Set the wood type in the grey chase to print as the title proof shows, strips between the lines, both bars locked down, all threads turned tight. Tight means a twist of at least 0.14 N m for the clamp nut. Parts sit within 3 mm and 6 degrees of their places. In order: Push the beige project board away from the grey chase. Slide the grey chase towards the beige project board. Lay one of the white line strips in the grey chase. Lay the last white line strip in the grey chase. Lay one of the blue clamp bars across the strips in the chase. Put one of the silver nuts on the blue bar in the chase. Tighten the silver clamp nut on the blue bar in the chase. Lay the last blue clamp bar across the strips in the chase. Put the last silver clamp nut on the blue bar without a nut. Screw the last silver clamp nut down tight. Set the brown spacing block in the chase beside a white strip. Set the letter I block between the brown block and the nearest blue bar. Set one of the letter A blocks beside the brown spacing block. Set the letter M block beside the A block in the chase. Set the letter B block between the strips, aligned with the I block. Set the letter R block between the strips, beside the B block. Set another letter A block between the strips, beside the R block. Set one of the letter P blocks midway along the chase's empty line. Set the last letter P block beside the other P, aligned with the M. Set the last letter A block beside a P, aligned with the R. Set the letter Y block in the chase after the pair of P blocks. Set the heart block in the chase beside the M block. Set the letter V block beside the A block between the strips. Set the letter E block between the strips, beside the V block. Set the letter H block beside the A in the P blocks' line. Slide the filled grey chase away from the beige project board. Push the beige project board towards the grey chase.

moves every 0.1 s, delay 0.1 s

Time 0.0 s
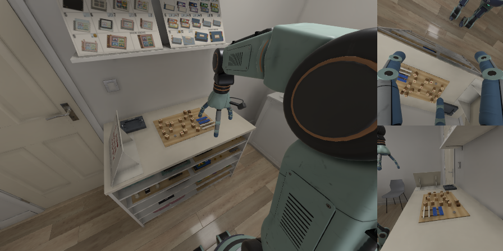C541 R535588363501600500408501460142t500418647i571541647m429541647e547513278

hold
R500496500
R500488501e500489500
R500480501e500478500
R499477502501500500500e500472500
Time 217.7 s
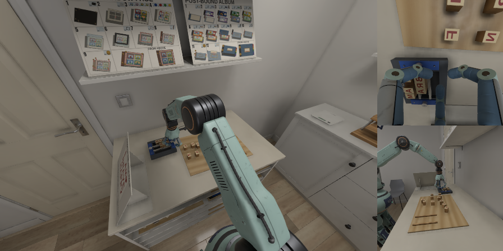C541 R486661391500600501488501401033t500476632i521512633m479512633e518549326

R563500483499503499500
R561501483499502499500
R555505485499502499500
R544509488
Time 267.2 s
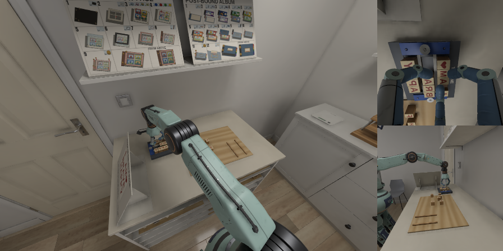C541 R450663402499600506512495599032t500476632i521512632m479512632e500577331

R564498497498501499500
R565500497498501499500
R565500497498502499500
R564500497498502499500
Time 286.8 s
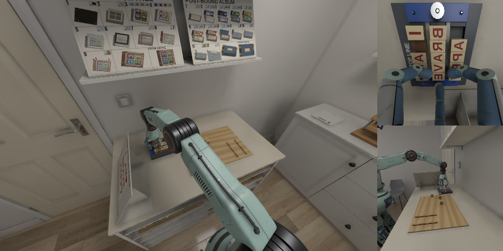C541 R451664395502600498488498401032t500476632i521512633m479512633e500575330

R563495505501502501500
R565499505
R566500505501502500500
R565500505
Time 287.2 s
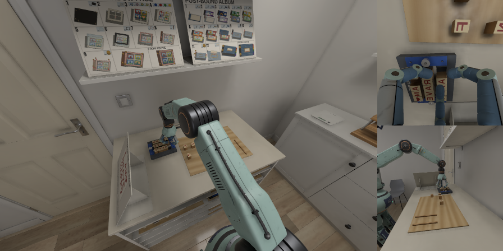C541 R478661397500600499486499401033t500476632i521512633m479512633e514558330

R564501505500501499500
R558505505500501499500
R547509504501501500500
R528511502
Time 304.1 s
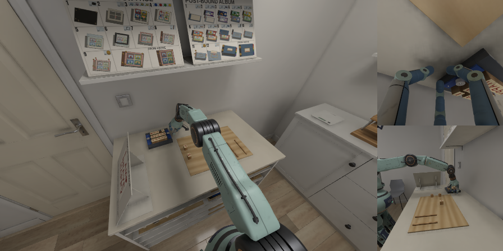C541 R475671434470594517416482449030t500477647i520511646m480511646e521589345

R499507499
R499505500
R497502499
R495500498
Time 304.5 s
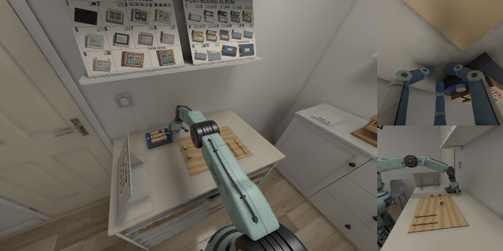C541 R474674434470594517416482449030t500477647i520511646m480511646e521591345

R491500496
R488500494
R485500493
R480500492i500504501
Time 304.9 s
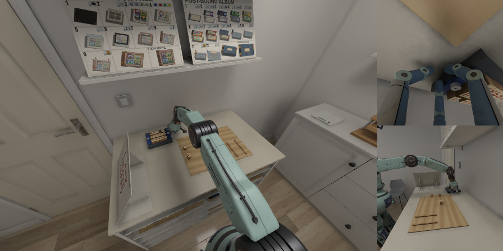C541 R470674432470594517416483449027t500477647i520506646m480508645e519590344

R476501490500500500500i501506502
R472502488i500512503m498511503
R468503486i500519504m497517505
R466504485i500526505m496523507
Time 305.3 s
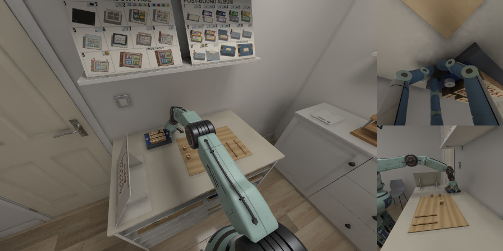C541 R464674430470594518416483448027t500477647i522491642m482495641e515589342

R468504486i500527505m495524507
R472504488i500524503m493524506
R473504488i499522502m492524506
R473503488i499521502m491524506
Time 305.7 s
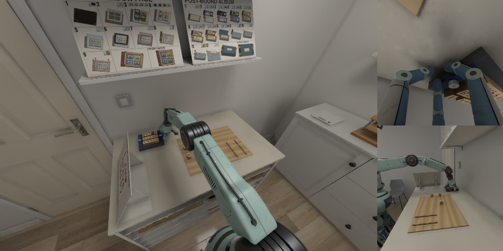C541 R454674425470594518416483448026t500477646i523506646m483504644e509589340

R473503488i498520501m489522506
R476503489i497520501m489523506
R481503491i497518500m489524505
R485502493i497516499
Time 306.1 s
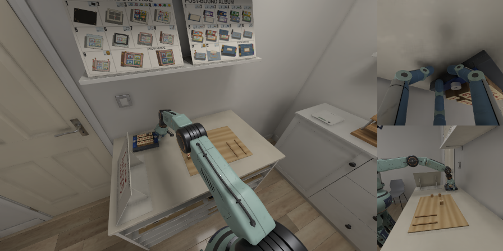C541 R447674422470594518416483449030t500477647i521515647m481509646e506590338

R489502494m490522503
hold
Ri498512500m491521503
Ri498511500
R493501497i499510500
R499500499m492521503
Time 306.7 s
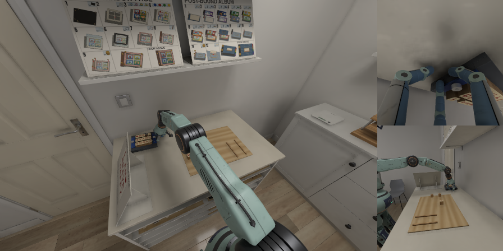C541 R447674422470594518416483449031t500477647i519517647m480511647e506590338

R506499502i498509500
R510493504i499506500
R510487505t500505500i499492501m502502501
R507487503i500486500m506489498
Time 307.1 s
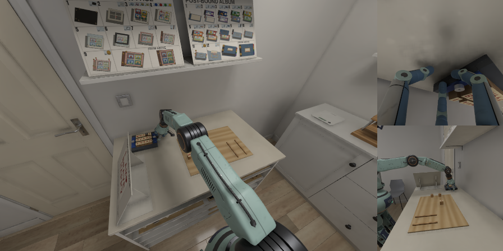C541 R451673423470594518416483449041t500477647i517526647m477523649e509588339

R507487501t500505500i500486500m509483497
R519483498499500499500t500505500i497490499m508487497
R535480495499501498500t500505500i496494499m506493498
R550486493499501498500t500505500i496496500m505495499
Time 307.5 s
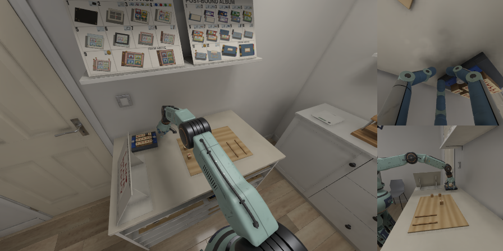C541 R456667424471594517416483449022t500483647i517511647m483511647e512581339

R560494491498501497500t500505500i496497500m505497500
R564498491497501496500t500505500i496498500m504497500
R564499491497501496500t500505500i495497500m504497500
R564500491497501496500t500505500i495497500m505497500
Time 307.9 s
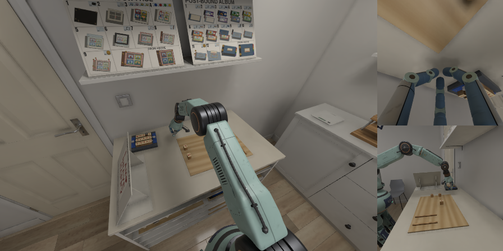C541 R480663420474595516414485451009t500489647i512507647m488507647e523564337

R563500491497501496500t500505500i496497500m505497500
R563500492497502496500i495497500m505497500
R563500492497502496500t500501499m503498499
R564500492496501495500t500505498i494496497m506496497
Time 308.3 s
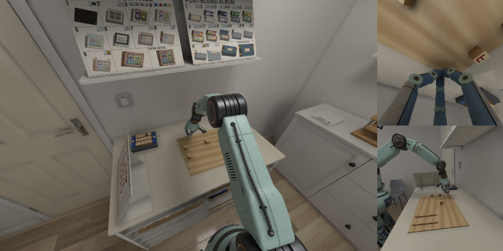C541 R509663416479597513412488453001t500494647i508505647m492505648e535555336

R564499492497501495500t500506497i494496496m507496496
R563500491497502496500
R563500491497502496500
R563500491497502495500
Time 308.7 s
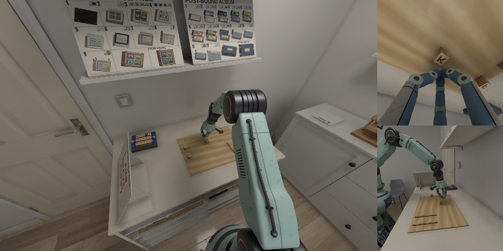C541 R538662413485598509411491456000t500494647i507504647m493504647e548552336

R564500492497502495500
R564500492497501496500
R563500491498501496500
R564500491498502496500
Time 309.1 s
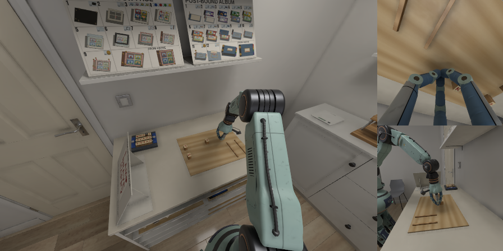C541 R566662409491599505409494458000t500494647i507504647m493504647e560551335

R563500492498502496500i495497497m505497497
R564501491498501496500
R561501491498501496500
R555504492498501497500t500505498i495497497
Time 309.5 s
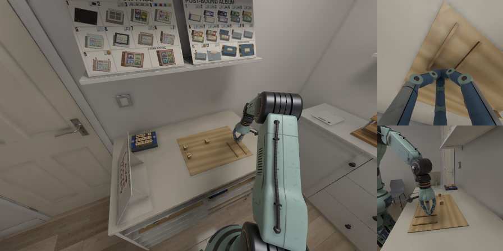C541 R594663405496600503408498461000t500494647i507504647m493504647e573553334

R544507494499501498500
R528508497
R513508499500500498500i495497497
Rt500504497m505497497
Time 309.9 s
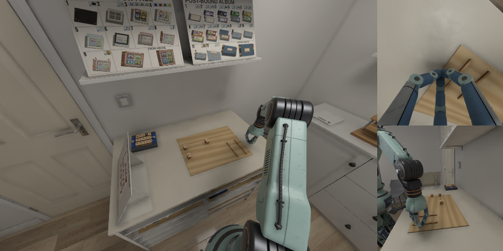C541 R614665402499600501408499462000t500494647i507505647m493505647e582559334

R500501500
hold
Rt500504498
hold
hold
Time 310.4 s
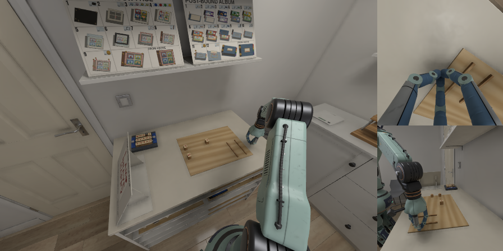C541 R615666402500600501408501462000t500494647i507505647m493505647e583559334

R499507499
R499514498t500504498
R499516498499500501500i496498497
R500513499m505498497
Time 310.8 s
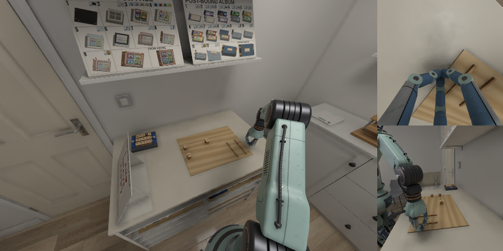C541 R615670402500600500408500462000t500494647i507505647m493505647e583561335

R500511499500501500500
R500510499
R500508499
R500505500
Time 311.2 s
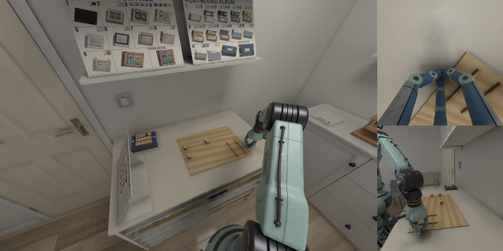C541 R615675401500600500407500462000t500494647i507505647m493505647e584564336

R498502500
R495501501t500503498
R491501501t500513492i483490489m516490489
R487500501t500523485i472484477m527484477
